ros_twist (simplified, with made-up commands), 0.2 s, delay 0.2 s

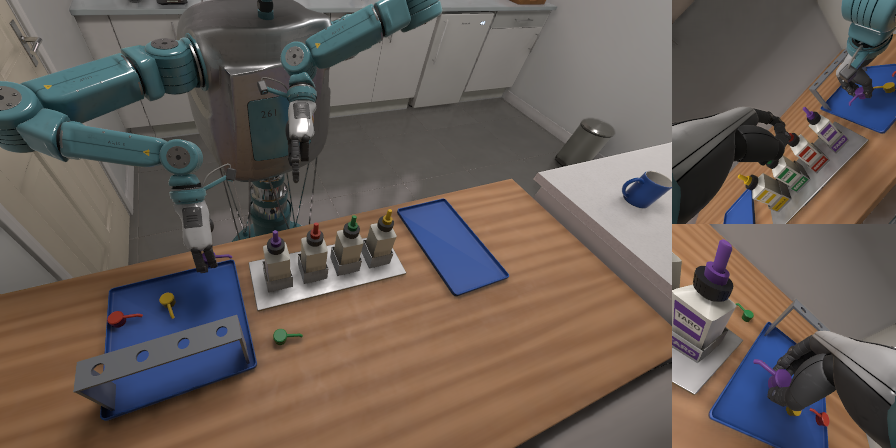R 408 -337 112, 0 -1 -100, 93 -38 0, 18, tips 15 29 124, 25 61 126, 6 63 125. L 364 -83 243, 19 -9 -98, -89 40 -21, 0, tips 33 -78 94, 29 -110 121, 5 -40 64. Base. Camera 869 -388 710, -50 44 -75, 57 81 10

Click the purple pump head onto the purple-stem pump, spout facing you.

right_twist: {linear: {x: 0.040, y: 0.080, z: 0.107}, angular: {x: 0.03, y: 0.02, z: 1.20}}
right_gripper: {position: 0.003}
right_thumb: {thumb_x: 0.000, thumb_y: 0.000, thumb_z: 0.000}
right_index: {index_x: 0.000, index_y: 0.000, index_z: 0.000}
right_middle: {middle_x: 0.000, middle_y: 0.000, middle_z: 0.000}
left_twist: {linear: {x: 0.000, y: 0.000, z: 0.000}, angular: {x: 0.00, y: 0.00, z: 0.00}}
left_gripper: {position: 0.000}
left_thumb: {thumb_x: 0.000, thumb_y: 0.000, thumb_z: 0.000}
left_index: {index_x: 0.000, index_y: 0.000, index_z: 0.000}
left_middle: {middle_x: 0.000, middle_y: 0.000, middle_z: 0.000}
cmd_vel: {linear: {x: 0.000, y: 0.000}, angular: {z: 0.00}}
